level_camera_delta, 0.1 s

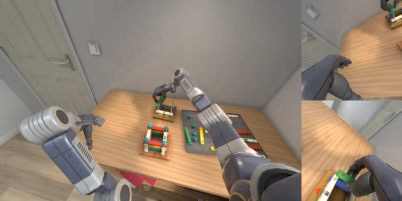R 59 510 604, 0 100 0, -96 0 27, 13, tips 16 33 124, 24 61 125, 6 61 125, -10 43 56, -22 42 51. L -243 422 288, 0 100 0, 13 0 -99, 96, tips 15 12 123, 21 -106 124, 4 -106 125, -13 -107 122, -28 -104 102. Base. Camera 626, 0 64 77, 100 0 0

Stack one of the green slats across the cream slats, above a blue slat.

R499526500500500500488t502518494i498490496m500492497r500499500l501499500 B500500500
